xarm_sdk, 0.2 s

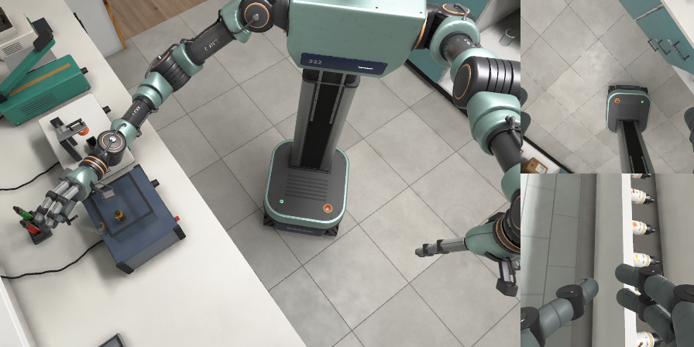R 699 -592 423, 95 -18 26, -21 28 94, 14, tips 0 -16 145, 12 15 147, -12 15 147. L 659 236 504, -1 0 -100, 0 -100 0, 126, tips 0 75 145, 12 -74 147, -12 -74 147. Camera 885 -102 1213, -42 -7 -90, -16 99 0
right.set_servo_cartesian([699.5, -592.1, 422.7, 74.4, 13.1, 75.7])
right.set_gripper_position(94)
right.move_thumb(0.0, -16.1, 145.1)
right.move_index(11.5, 14.7, 146.5)
right.move_middle(-11.5, 15.1, 146.6)
left.set_servo_cartesian([658.9, 236.3, 503.7, -179.9, 0.3, 0.0])
left.set_gripper_position(850)
left.move_thumb(0.0, 75.2, 145.4)
left.move_index(11.5, -74.1, 146.5)
left.move_middle(-11.5, -74.1, 146.5)

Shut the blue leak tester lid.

right.set_servo_cartesian([703.5, -604.4, 420.7, 76.6, 7.4, 70.4])
right.set_gripper_position(96)
right.move_thumb(0.0, -16.4, 145.2)
right.move_index(11.5, 14.6, 146.7)
right.move_middle(-11.5, 15.4, 146.7)
left.set_servo_cartesian([659.0, 236.3, 503.6, -180.0, 0.2, 0.0])
